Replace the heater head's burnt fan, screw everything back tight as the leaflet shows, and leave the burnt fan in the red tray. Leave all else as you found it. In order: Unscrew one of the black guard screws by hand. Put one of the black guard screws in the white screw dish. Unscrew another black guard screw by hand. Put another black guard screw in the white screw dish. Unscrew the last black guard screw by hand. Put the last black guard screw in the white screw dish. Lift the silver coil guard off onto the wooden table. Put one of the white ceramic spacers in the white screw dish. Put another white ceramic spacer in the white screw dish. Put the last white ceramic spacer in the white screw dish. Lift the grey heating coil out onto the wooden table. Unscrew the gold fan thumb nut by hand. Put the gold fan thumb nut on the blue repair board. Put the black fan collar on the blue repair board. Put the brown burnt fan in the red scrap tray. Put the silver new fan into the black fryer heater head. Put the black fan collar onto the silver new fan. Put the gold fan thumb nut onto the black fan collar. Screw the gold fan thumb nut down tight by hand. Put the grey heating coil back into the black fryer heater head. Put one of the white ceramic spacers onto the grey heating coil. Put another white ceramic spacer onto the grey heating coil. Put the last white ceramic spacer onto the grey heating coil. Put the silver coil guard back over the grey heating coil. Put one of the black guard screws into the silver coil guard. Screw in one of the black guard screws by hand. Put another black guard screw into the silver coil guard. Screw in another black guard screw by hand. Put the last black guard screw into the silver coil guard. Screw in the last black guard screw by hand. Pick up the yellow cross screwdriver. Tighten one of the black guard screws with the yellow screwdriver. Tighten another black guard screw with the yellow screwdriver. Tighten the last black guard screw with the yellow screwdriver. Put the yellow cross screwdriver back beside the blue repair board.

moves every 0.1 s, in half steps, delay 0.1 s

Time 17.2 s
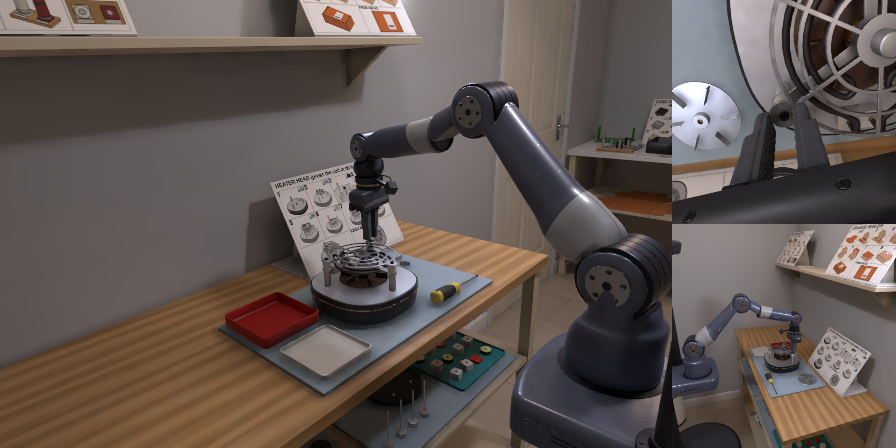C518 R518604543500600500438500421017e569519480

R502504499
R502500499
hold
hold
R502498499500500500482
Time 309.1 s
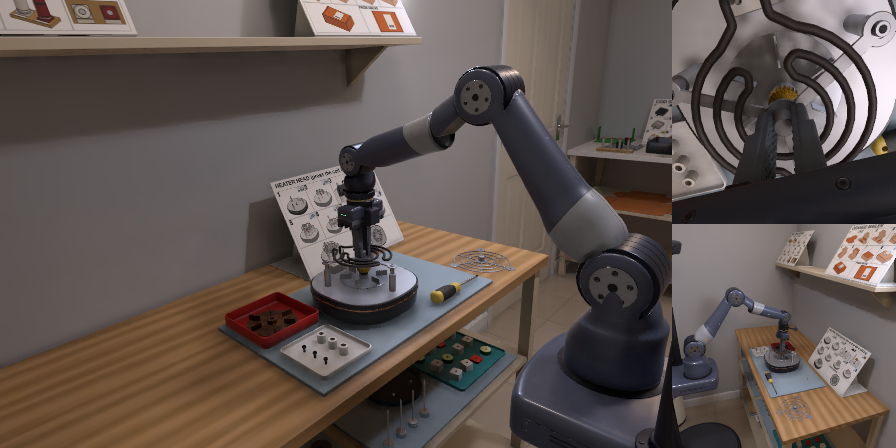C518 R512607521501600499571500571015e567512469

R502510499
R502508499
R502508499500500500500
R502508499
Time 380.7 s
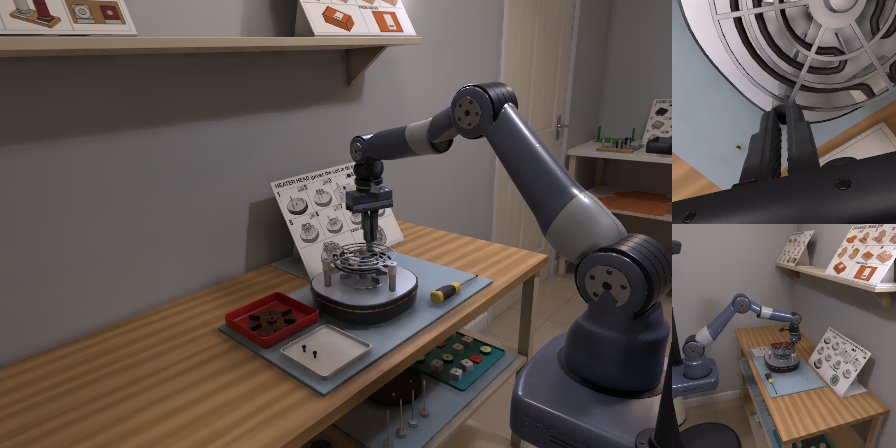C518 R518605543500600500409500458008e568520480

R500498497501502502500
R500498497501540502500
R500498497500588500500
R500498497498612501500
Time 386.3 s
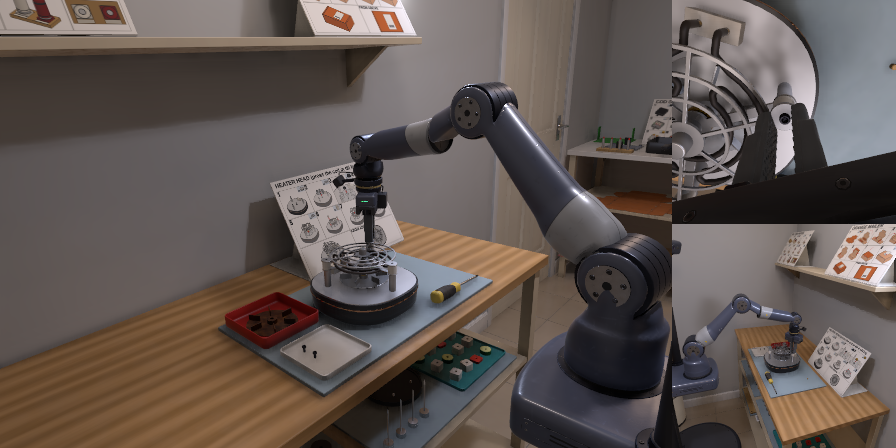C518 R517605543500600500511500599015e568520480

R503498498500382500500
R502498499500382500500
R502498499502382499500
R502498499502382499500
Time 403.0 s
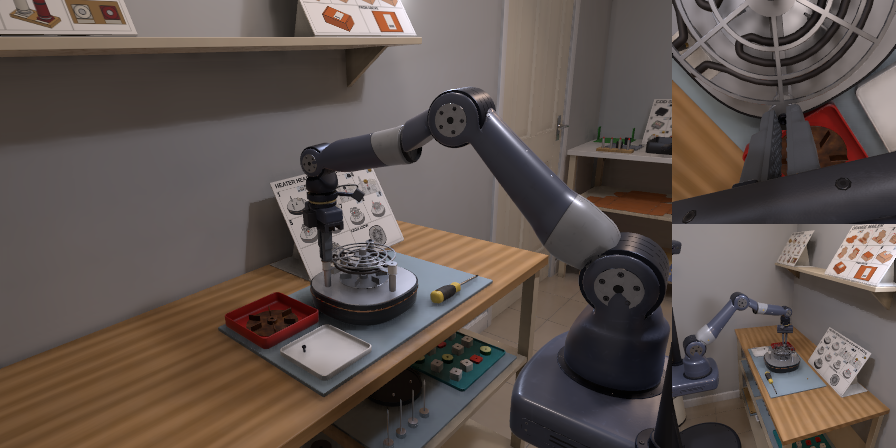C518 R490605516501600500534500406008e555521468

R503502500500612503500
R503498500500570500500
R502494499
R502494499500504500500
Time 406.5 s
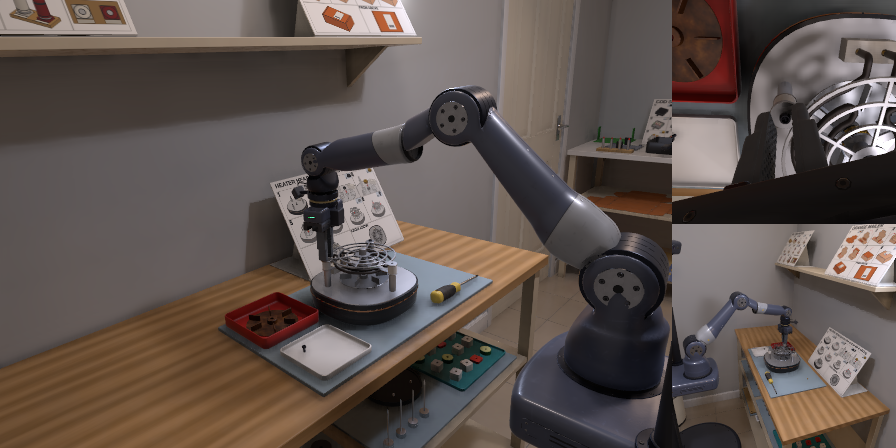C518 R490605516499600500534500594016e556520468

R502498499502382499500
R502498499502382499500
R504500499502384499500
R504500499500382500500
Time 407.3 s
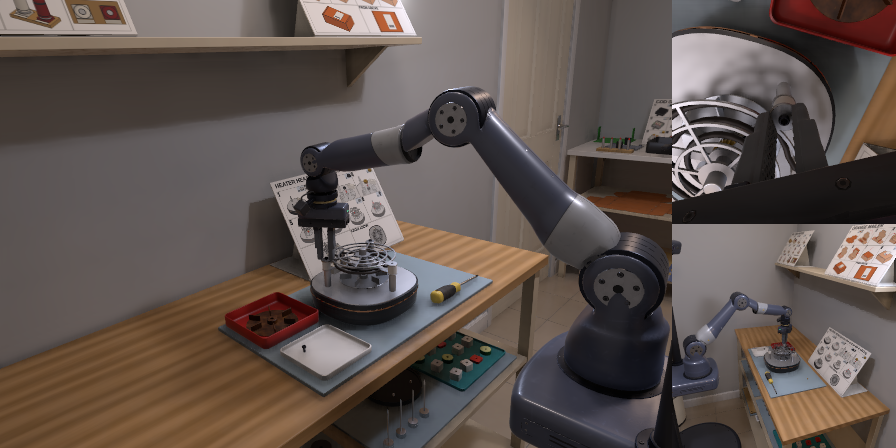C518 R490605515500600500401500513016e555520468

R503498500500382500500
R503498500500394500484
R502498499501436502500
R502498499501480502500
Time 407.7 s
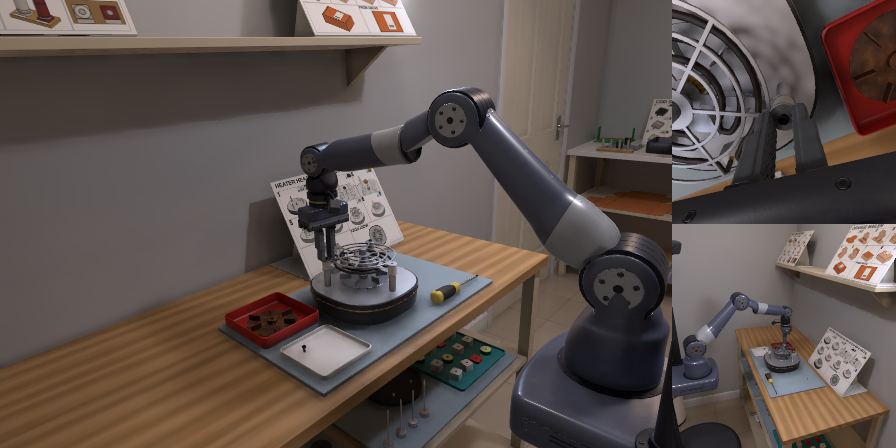C518 R490605516501600499422500437016e555521468

hold
hold
hold
R502498499500512500500
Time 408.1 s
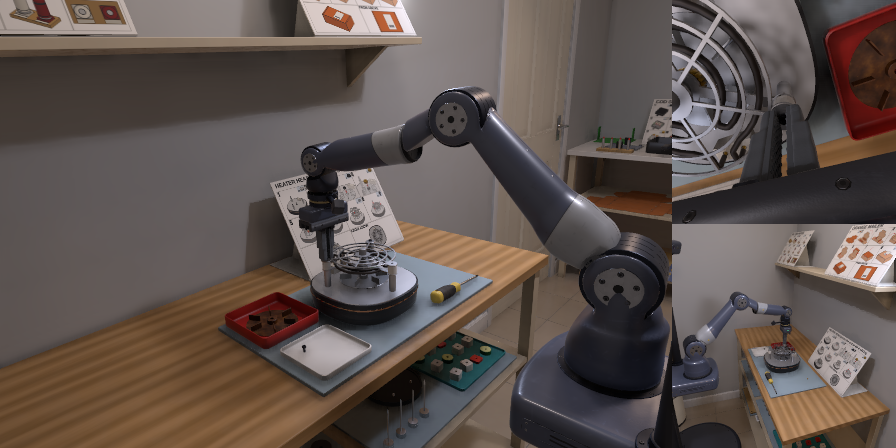C518 R490605516500600500424500434007e556520468

R502498499500554500500
R502498499498596501500
R502498499498614501500
R502498499498620501500
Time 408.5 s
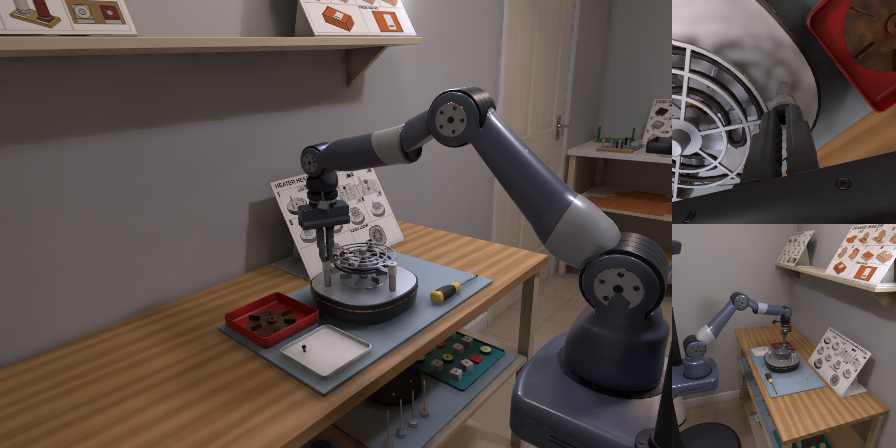C518 R490605516500600500402500478007e555520468

R502498499500620500500
R502498499501618502500
R502498499500616503500
R502498499498618501500
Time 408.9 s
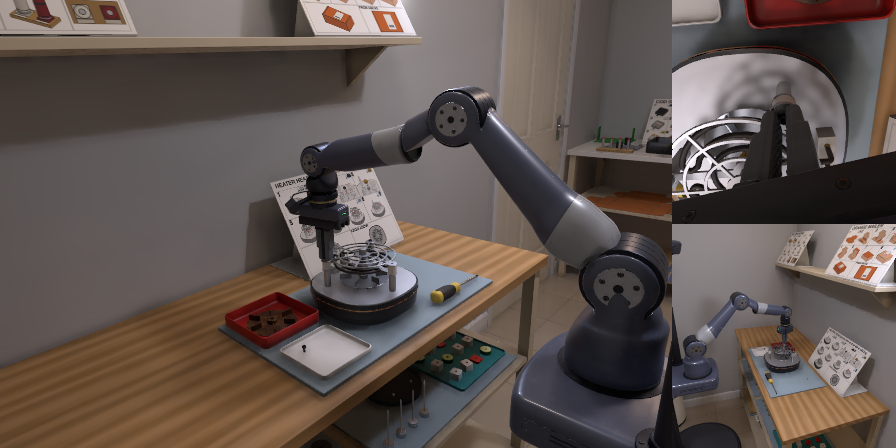C518 R490605516500600500422500563007e555520468

R502498499498618501500
R502498499498618501500
R502498499500618503500
R502498499501616502500
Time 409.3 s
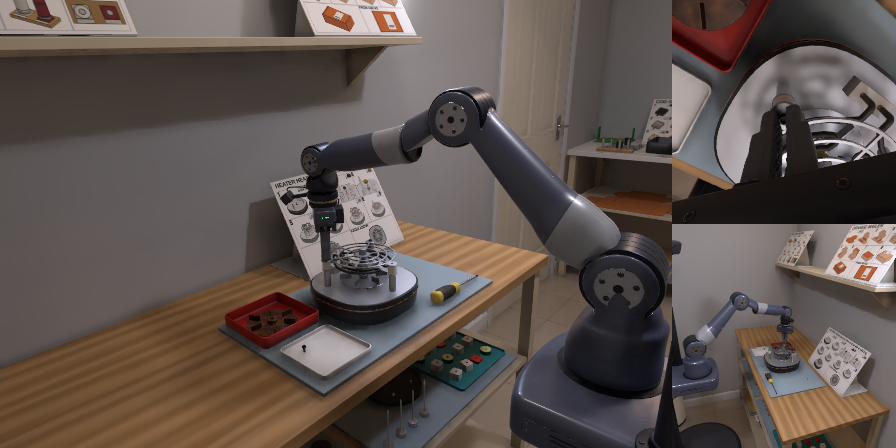C518 R490605516500600500501500600007e556520468

R502498499498618501500
R502498499498618501500
R502498499498618501500
R502498499498618501500
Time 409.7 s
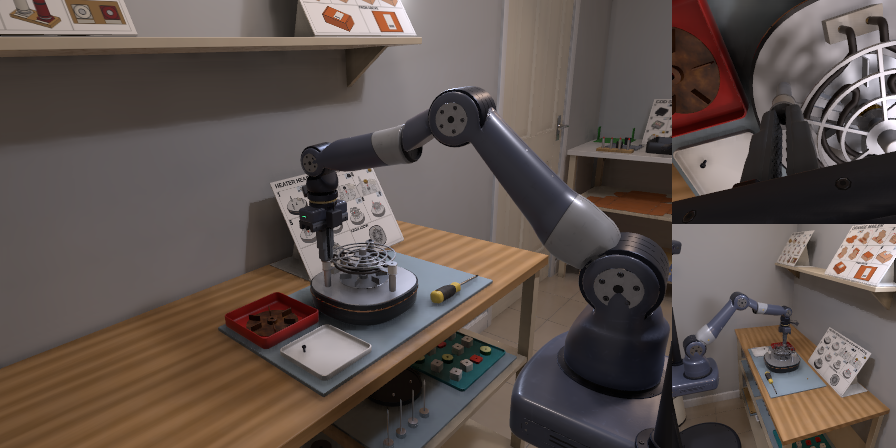C518 R490605516500600500579500561007e556520468

R502498499500616503500
R502498499500616503500
R502498499498620501500
R502498499498618501500
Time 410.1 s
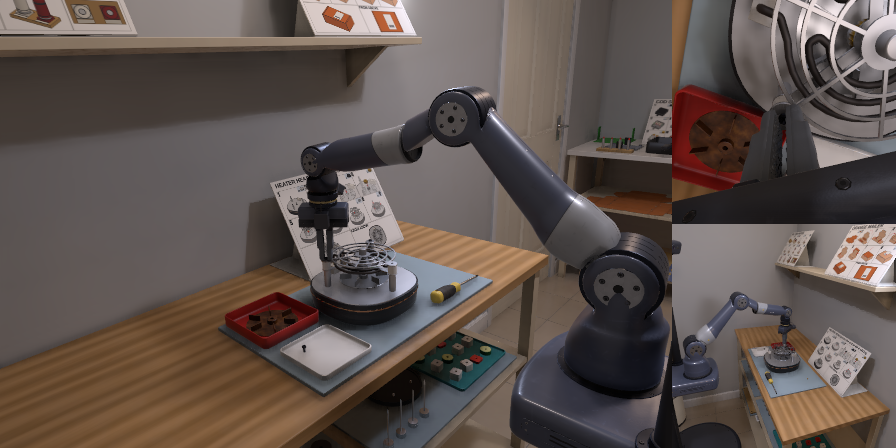C518 R490605516500600500597500477007e556520468

R502498499501618502500
R502498499501618502500
R502498499500618503500
R502498499498618501500
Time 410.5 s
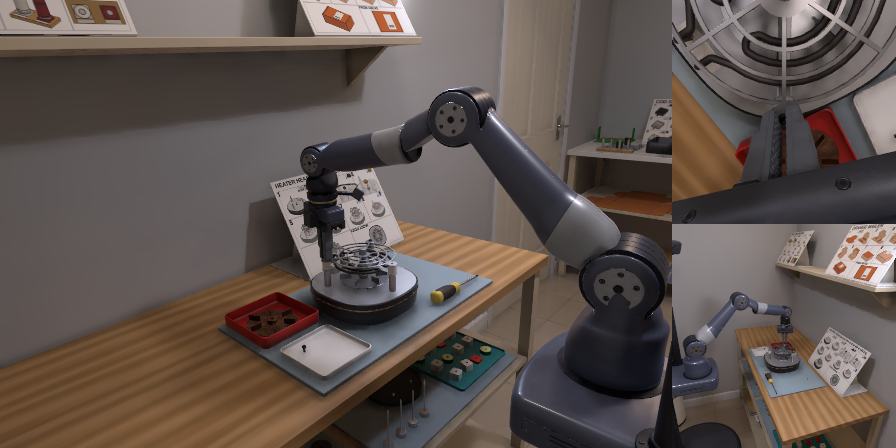C518 R490605516500600500542500409007e555520468

R502498499498618501500
R502498499500606500500
R502498499501562502500
R502498499501520502500
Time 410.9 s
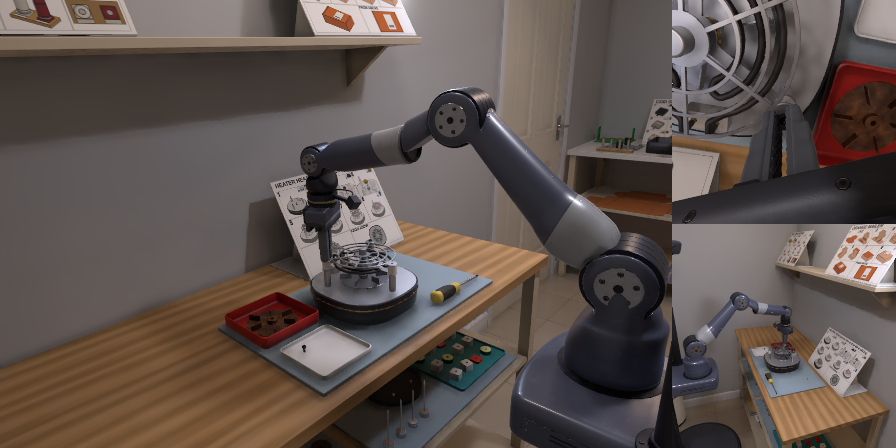C518 R490605516501600500464500407007e555521468

hold
hold
R502498499500500500510
R502498499500500500508
hold
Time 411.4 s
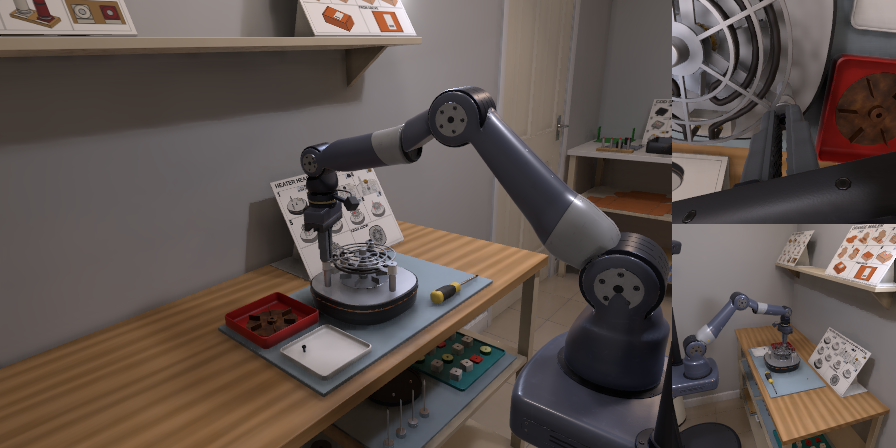C518 R490605516500600500461500408008e555520468

hold
R504498499500488500500
R504498499500446500500
R503498500500404500500
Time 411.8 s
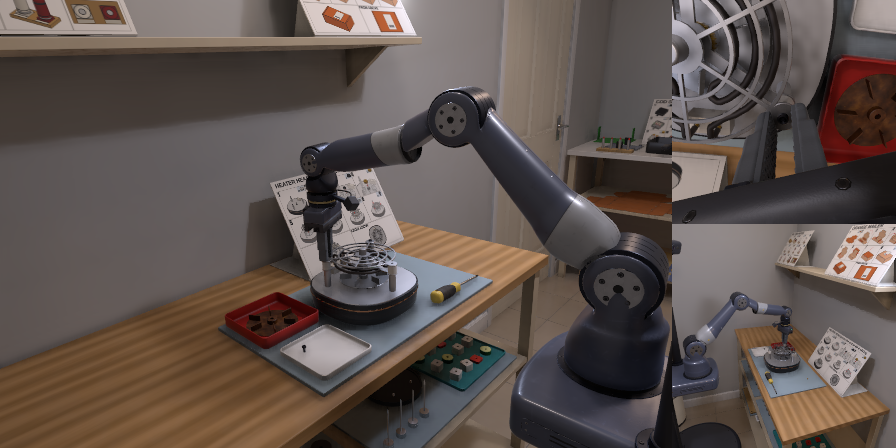C518 R490605515501600500464500407015e555520468

R502498499500386500500
R502498499500382500500
R502498499502382499500
R504498499502384499500
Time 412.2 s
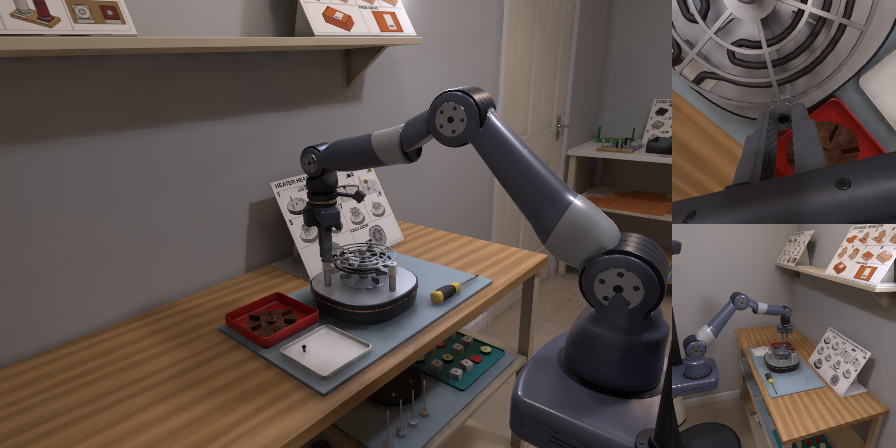C518 R490605515500600500543500410015e555520468

R504498499500382500500
R503498500500382500500
R502498499502380499500
R502498499502382499500
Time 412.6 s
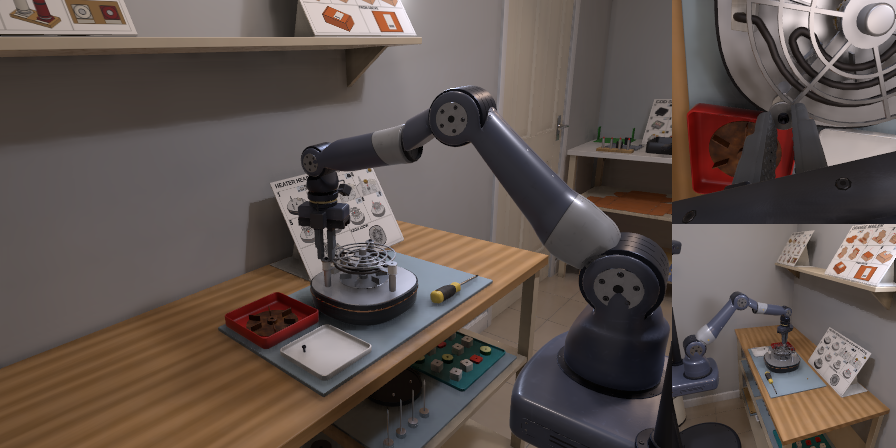C518 R490605516500600500597500476015e556520468

R502498499500382500500
R503498500500382500500
R504498499502382499500
R504498499502382499500
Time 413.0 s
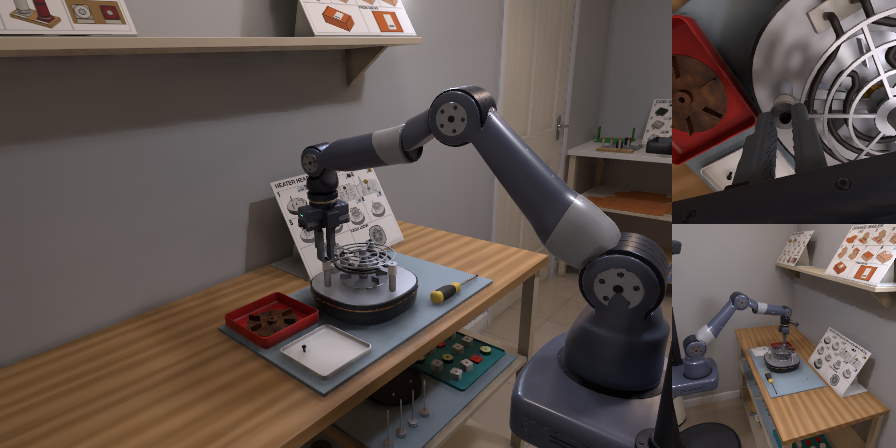C518 R490605516499600500579500561015e556520468

R502498499502384499500
R502498499502382499500
R502498499502382499500
R504498499499382498500
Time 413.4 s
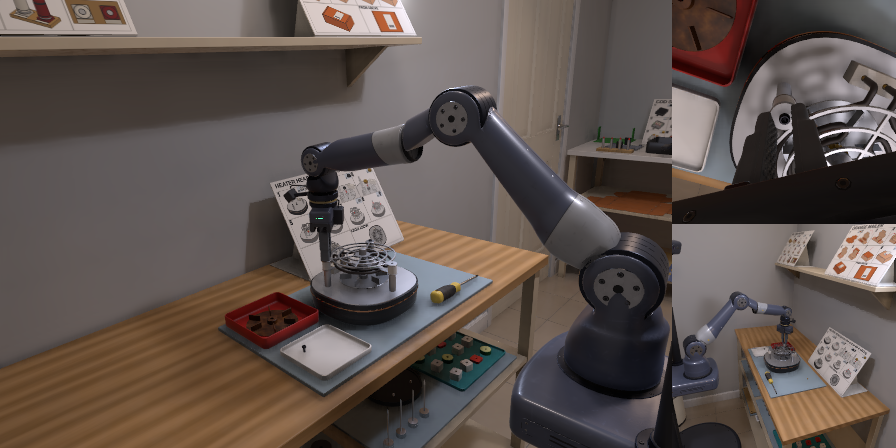C518 R490605516500600500502500600015e556520468

R504498499499380498500
R503498500502382499500
R502498499503382500500
R502498499500382500500
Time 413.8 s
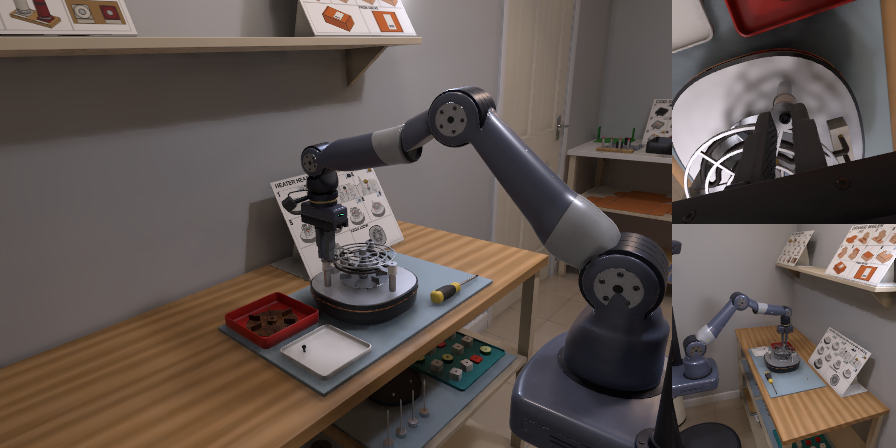C518 R490605516500600500423501564015e556520468

R502498499500384500500
R503500500500382500500
R503498500502384499500
R503498500502394499485
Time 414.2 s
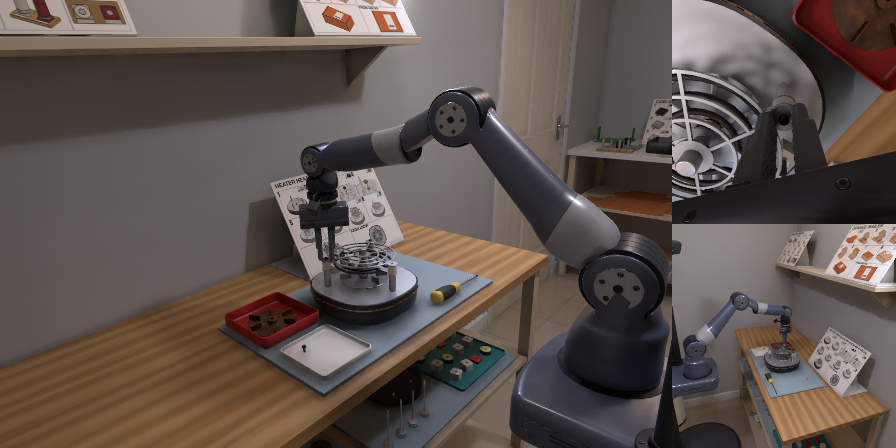C518 R490605515500600499402500479015e555520468

R502498499500436500500
hold
hold
R502498499501512502500
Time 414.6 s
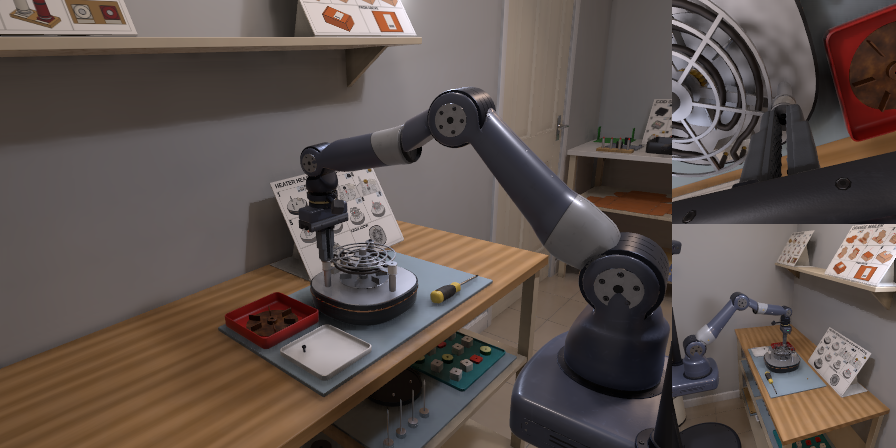C518 R490605516501600500425500434007e555521468

R502498499501554502500
R502498499498598501500
R502498499498616501500
R502498499498616501500
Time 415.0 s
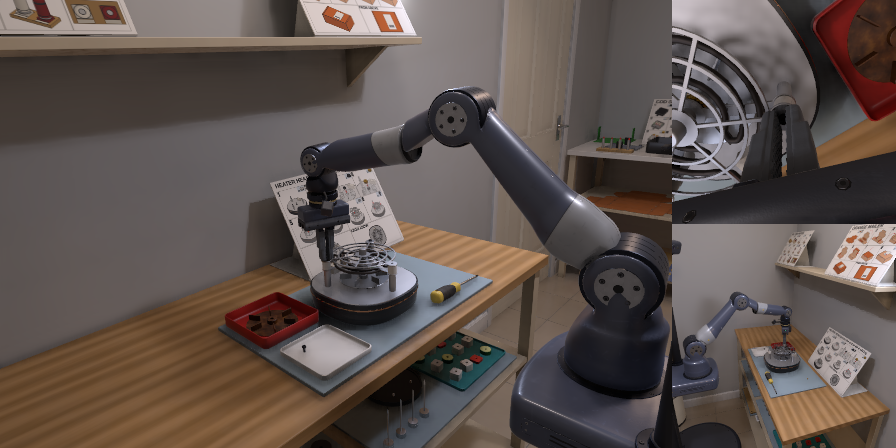C518 R490605516500600500405500469007e555521468

R502498499500618503500
R502498499501620502500
R502498499498618501500
R503498498498618501500
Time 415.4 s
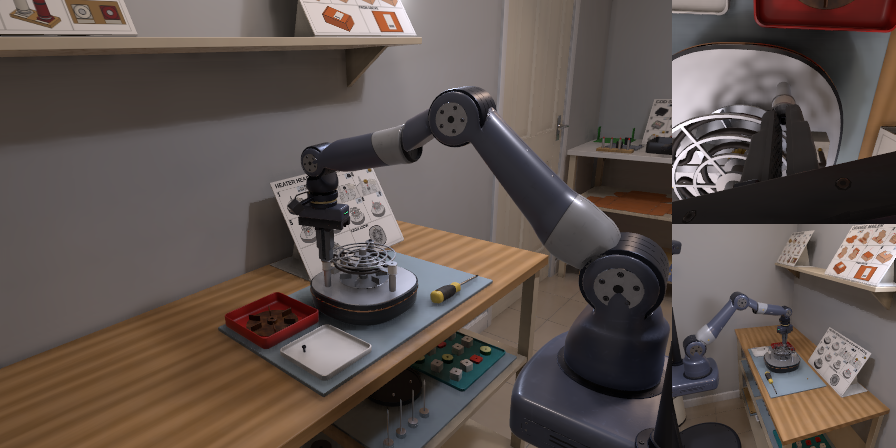C518 R490605516500600500416500554007e556520468

R503498498498618501500
R503498498498618501500
R503498498498616501500
R503498498498618501500
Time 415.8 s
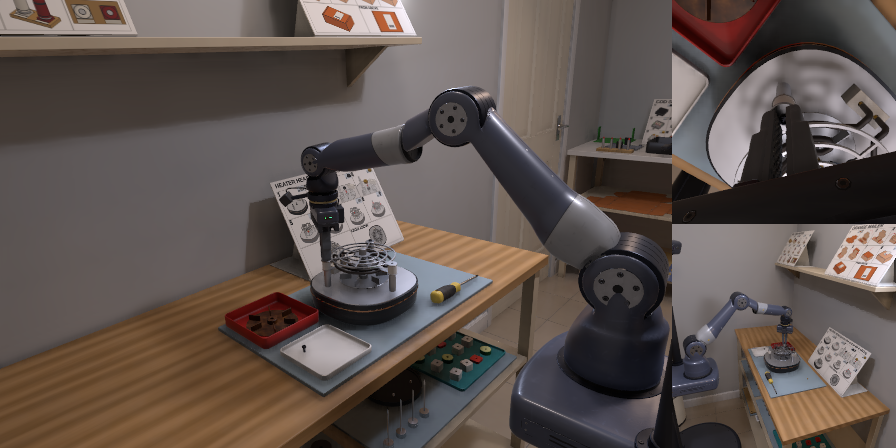C518 R490605516500600500490500600007e556520468

R503498498498616501500
R503498498498618501500
R503496498498618501500
R503496498498618501500
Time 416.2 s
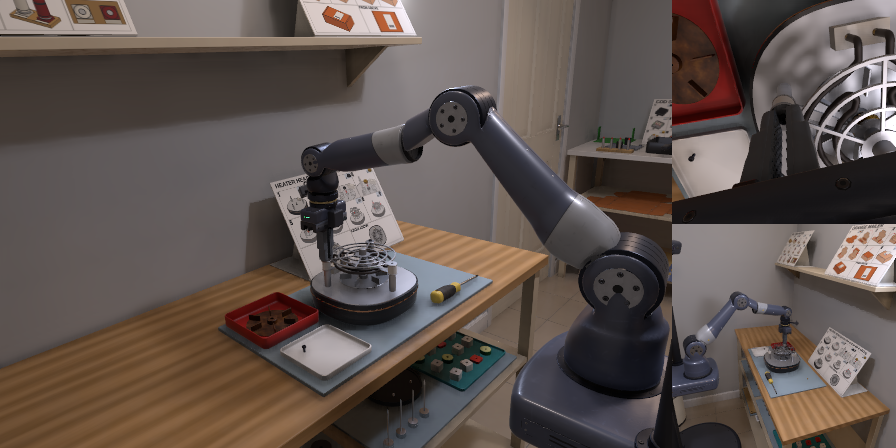C518 R490605516500600501571500570007e556520468

R503496498498618501500
R503496498498618501500
R503496498498616501500
R503496498498616501500
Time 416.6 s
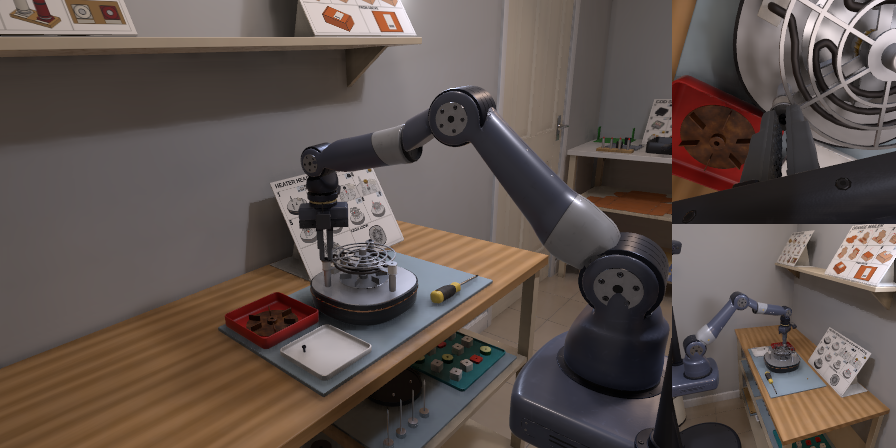C518 R490605516500600501599500487007e556520468

R503496498498618501500
R503496498498620501500
R502496499498618501500
R502496499498616501500
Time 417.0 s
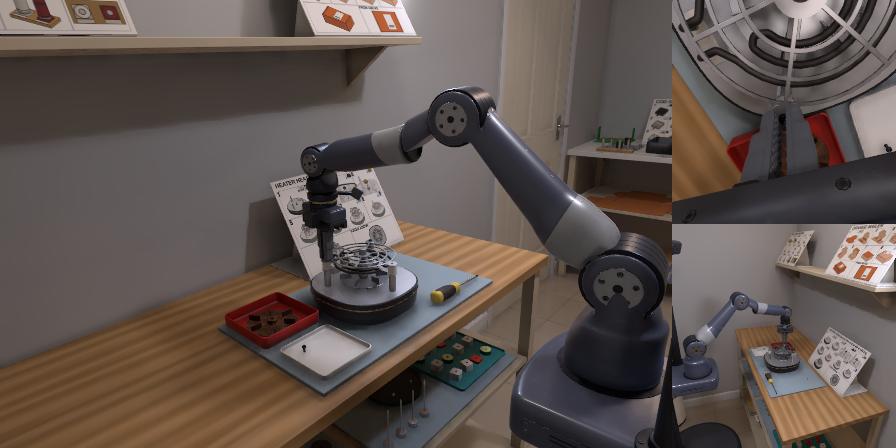C518 R490605516500600500552500415007e556520468

R502496499500618500500
R502496499500608500500
R502496499501562502500
R502496499501520502500
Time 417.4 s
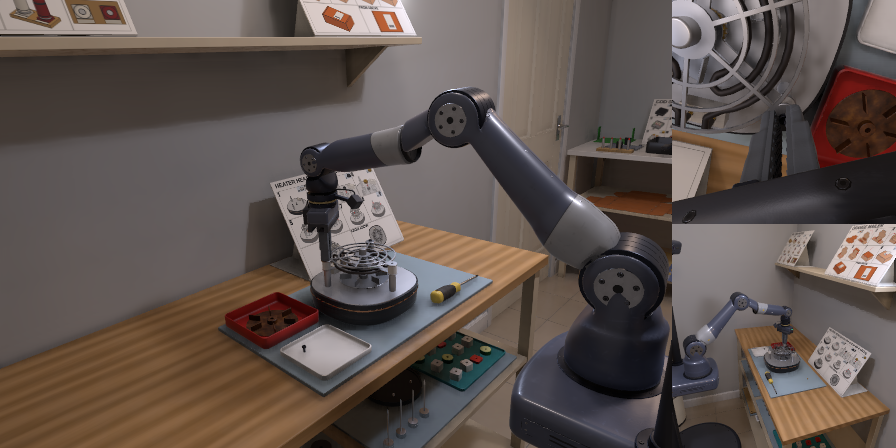C518 R490605516501600500469500405007e555521468

hold
hold
R502496499498500501510
R502496499498500501508
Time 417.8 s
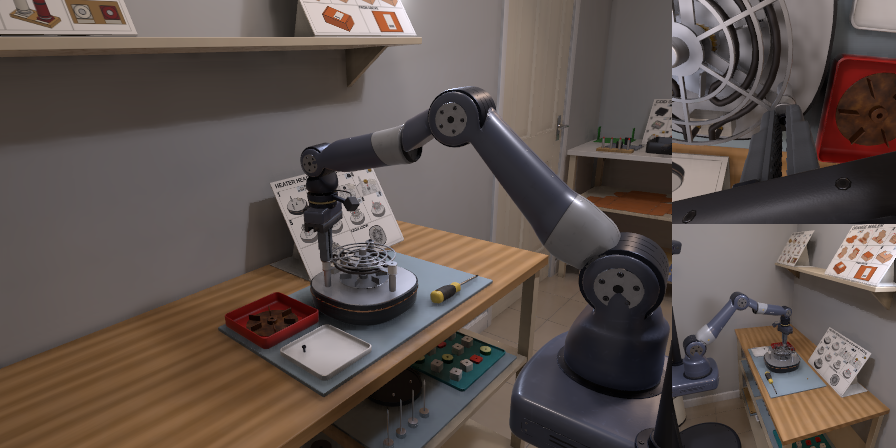C518 R490605516501600500461501408007e555520468

hold
hold
R503500500500488500500
R503500500502446499500
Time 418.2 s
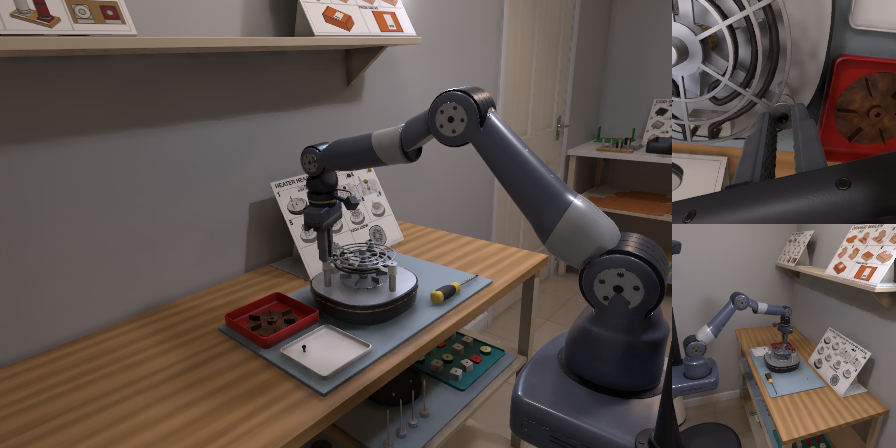C518 R490605516500600500461500408015e556520468

R503498498502404499500
R503498498500384500500
R503498500500382500500
R503498500500382500500
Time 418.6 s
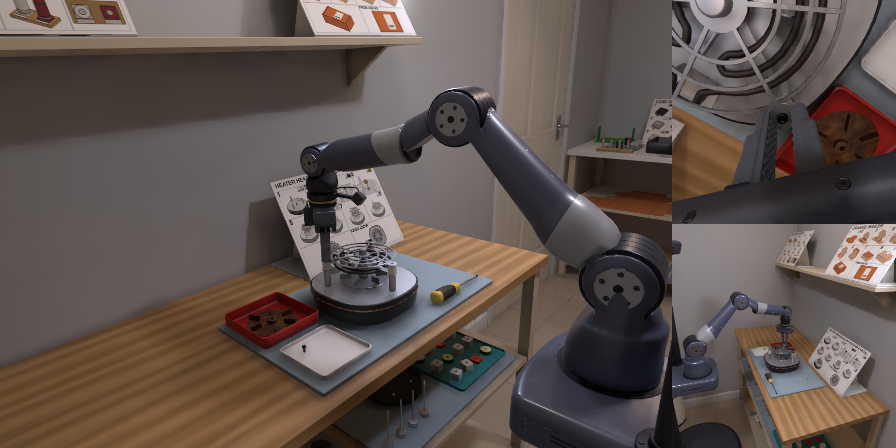C518 R490605515500600500521500402015e556520468

R502498499502382499500
R502498499502382499500
R503498498500382500500
R504498499500382500500
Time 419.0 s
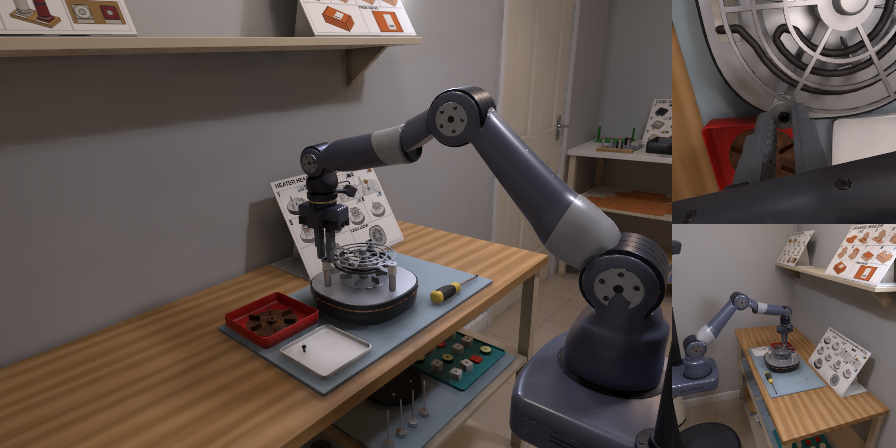C518 R490605516500600501589500455015e555520468

R503498500502382499500
R503498500502382499500
R502498499500382500500
R502498499500382500500
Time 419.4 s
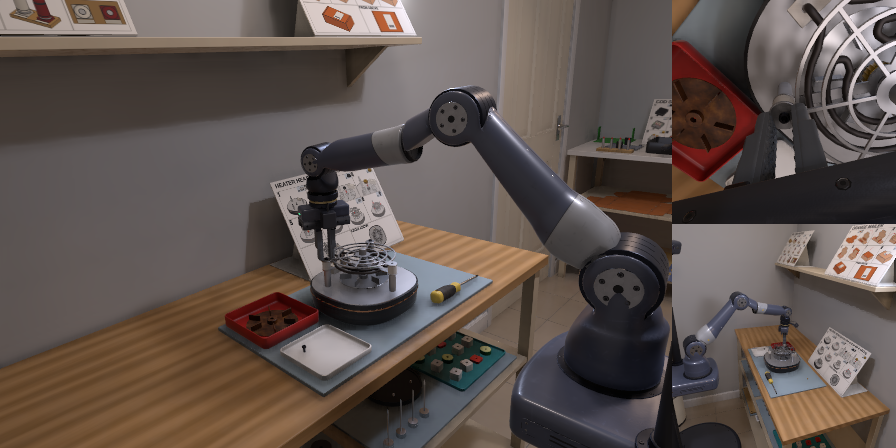C518 R490605516500600501591500542015e556520468

R503498500502382499500
R504498499502382499500
R503498498502382499500
R502498499502382499500
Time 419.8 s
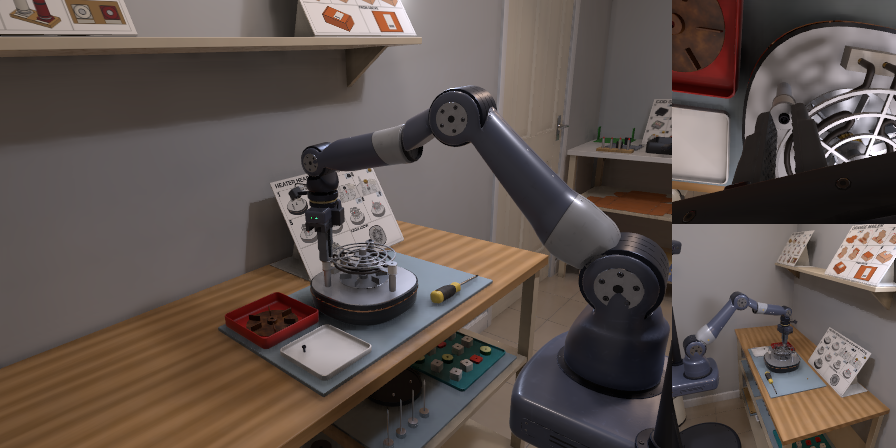C518 R490605516500600500524500597015e556520468

R502498499502380499500
R503498500500380500500
R504498499500382500500
R504498499502384499500
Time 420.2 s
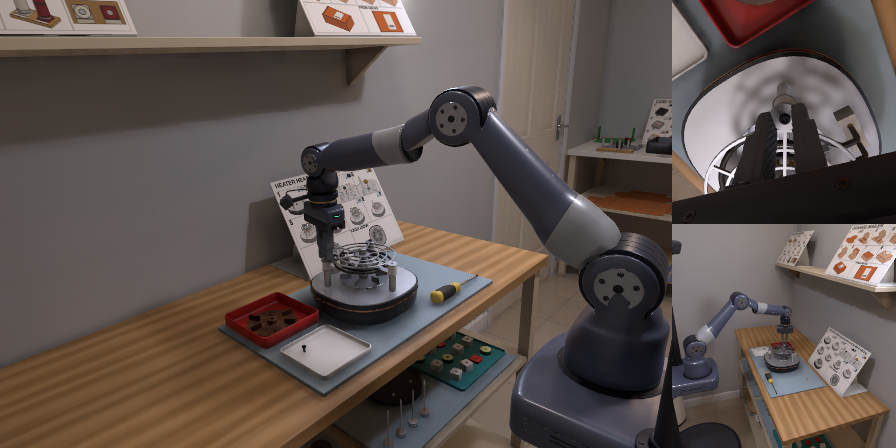C518 R490605515500600500438500579015e556520468

R502498499502382499500
R502498499502382499500
R502498499502384499500
R502498499500382500500
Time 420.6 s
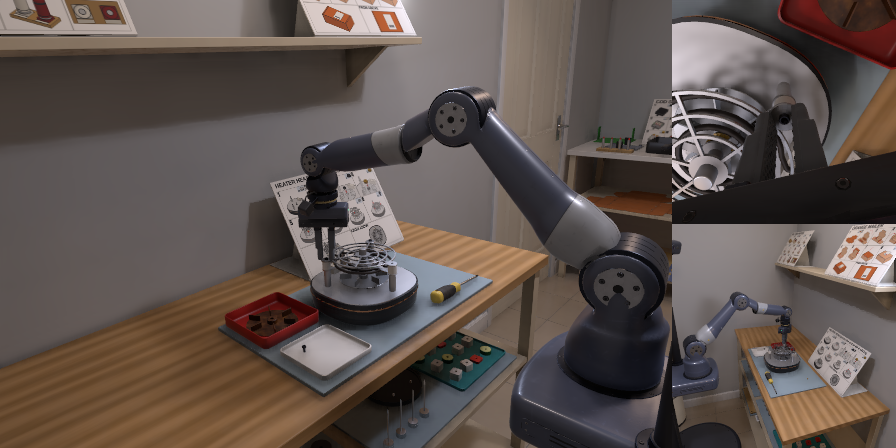C518 R490605515500600500400500501015e556520468

R503498500500392500485
R503498500500438500500
R503498500500480500500
R502498499
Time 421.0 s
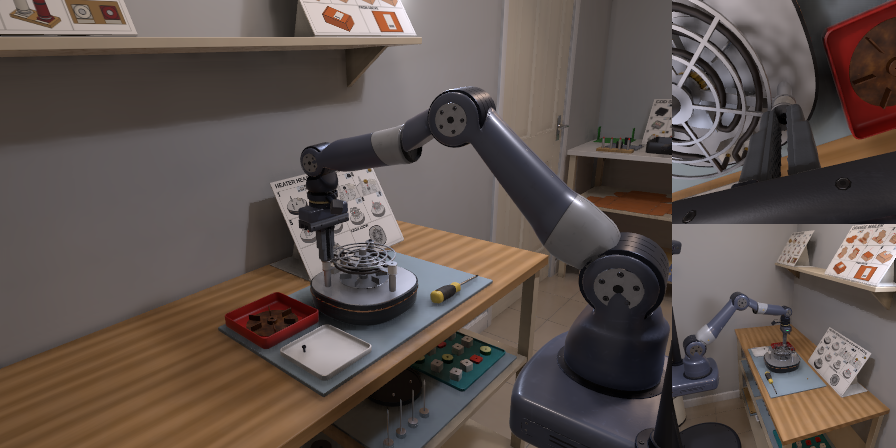C518 R490605516501600500424500435008e555521468

R502498499501510502500
R502498499501554502500
R502498499498598501500
R502498499498614501500
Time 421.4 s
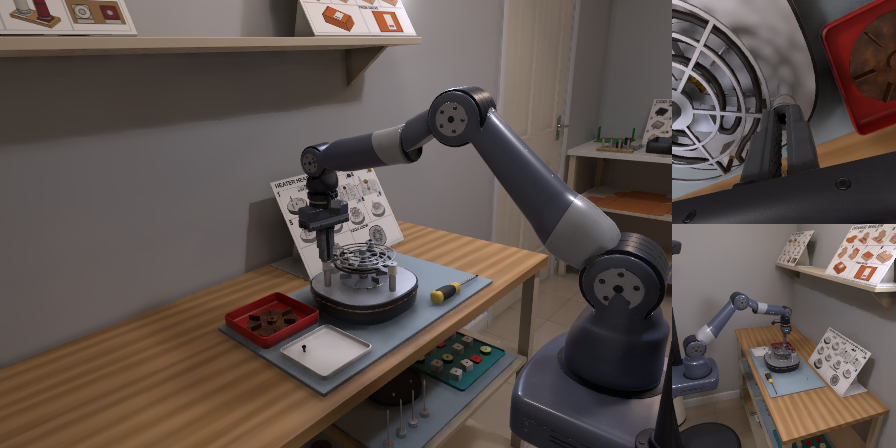C518 R490605516500600500414500449008e556520468

R502498499498616501500
R502498499500616500500
R502498499500616500500
R502498499500616503500
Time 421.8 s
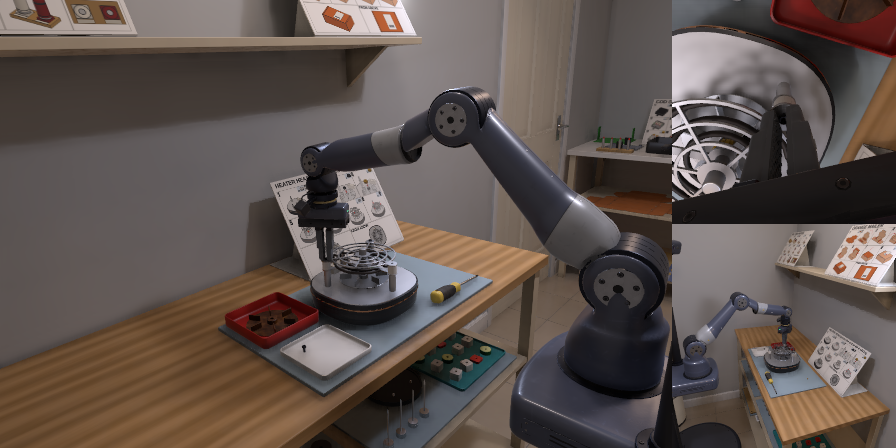C518 R490605516500600500406501533008e555521468

R502498499500616503500
R503498498498618501500
R503498498498616501500
R503498498498616501500
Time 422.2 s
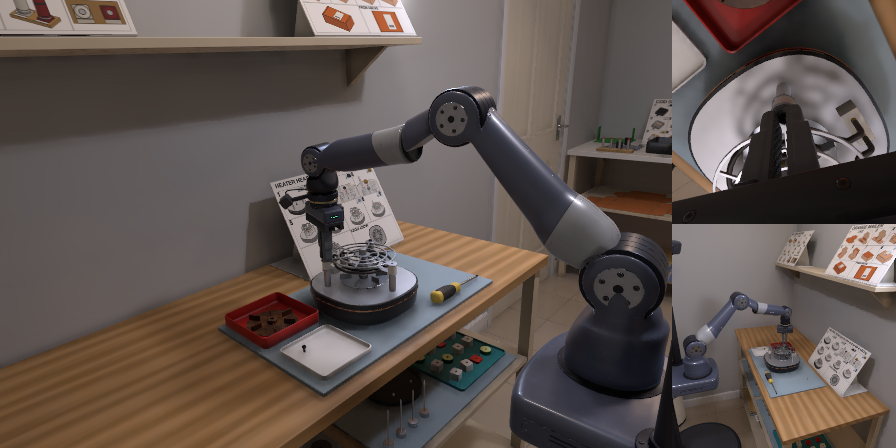C518 R490605516500600500467500594008e556520468

R503498498498616501500
R503498498498618501500
R503498498498618501500
R503498498498616501500
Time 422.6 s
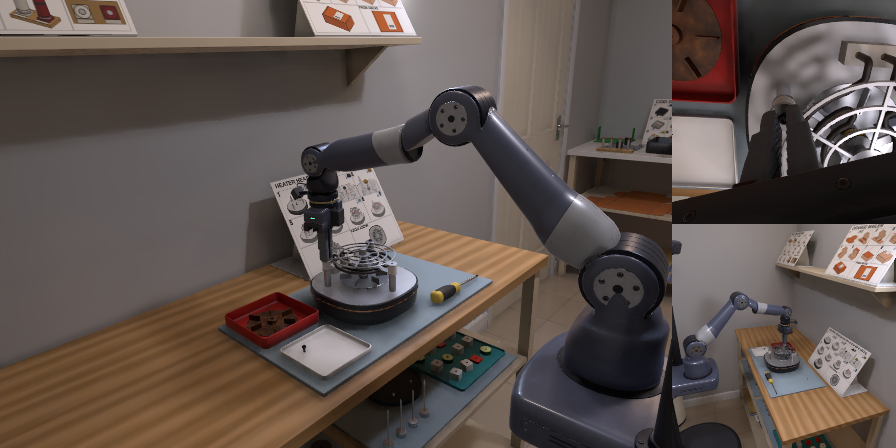C518 R490605516500600501552500585008e556520468

R503498498498618501500
R503498498498618501500
R503498498498618501500
R503498498498618501500
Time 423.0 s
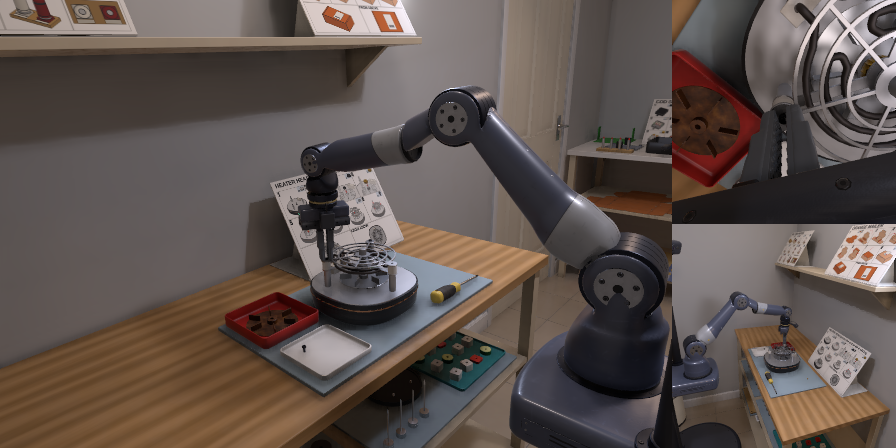C518 R490605516500600501599500513008e556520468

R503498498498616501500
R503496498498616501500
R503496498500616503500
R502496499500616503500
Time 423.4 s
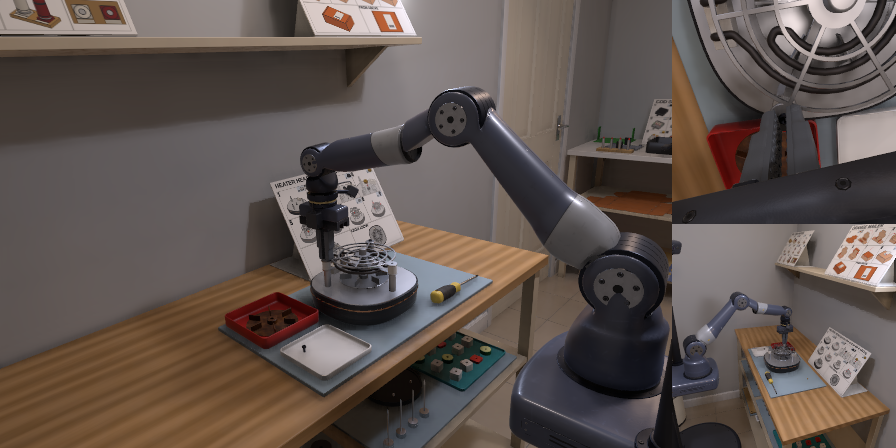C518 R490605516501600500572500431008e555520468

R502496499498618501500
R502496499498616501500
R502496499500606503500
R502496499501564502500
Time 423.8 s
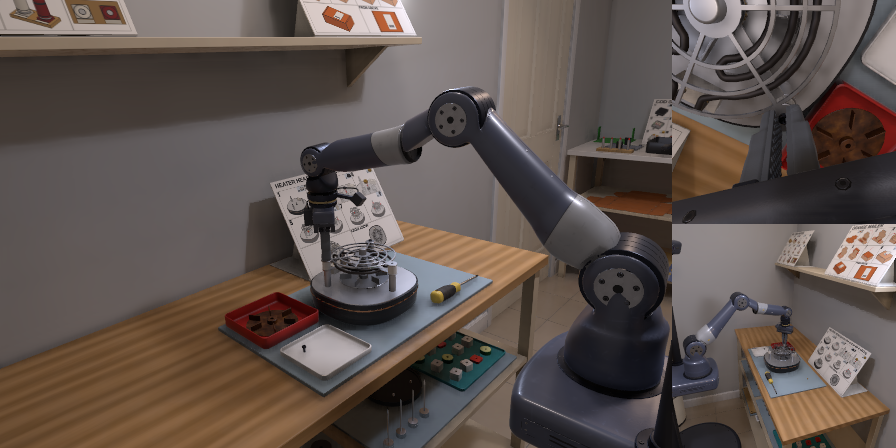C518 R490605516501600500492500400008e555520468

R502496499500520500500
hold
hold
R502496499500500500510
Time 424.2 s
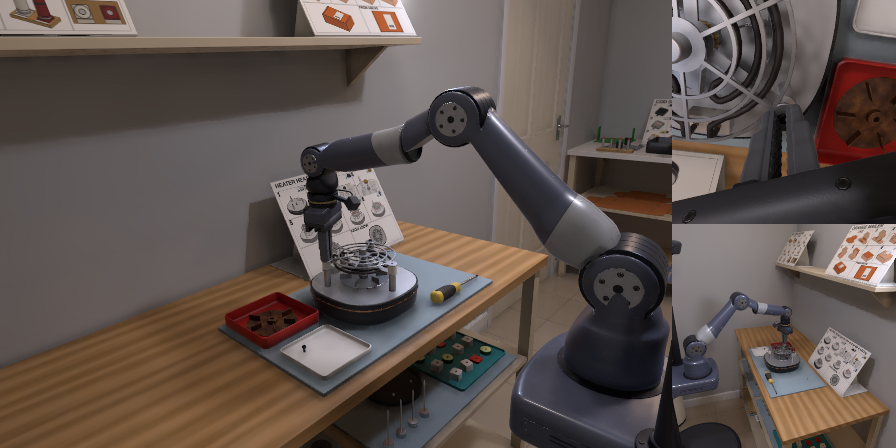C518 R490605516500600500465500406008e556520468

hold
hold
hold
hold
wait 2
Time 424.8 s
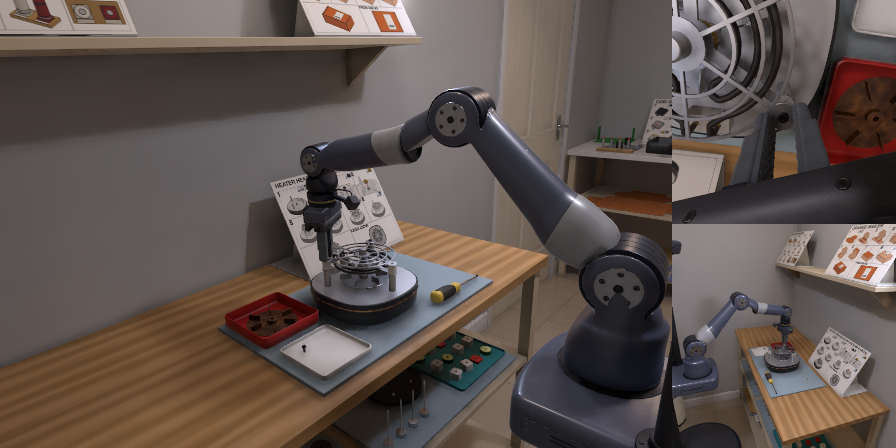C518 R490605516501600500465500406018e555520468

R502492499
R503484498500498500500
R502476493500492500500
R499474486500482500500
R495478474500462500500
